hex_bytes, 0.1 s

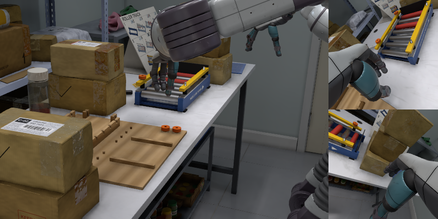R 447 450 2032, 0 100 0, -80 0 60, 119, tips 21 -14 152, 30 130 154, 6 130 155. L 14 490 1560, -1 100 0, 47 1 -88, 36, tips 22 -30 153, 34 -87 155, 9 -86 154. Base. Camera 617, 1 34 94, 100 -3 0

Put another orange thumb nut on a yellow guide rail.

80080080080080080000080080080080080080080080080077A901831800800800B15800800800800800800800800800800800800
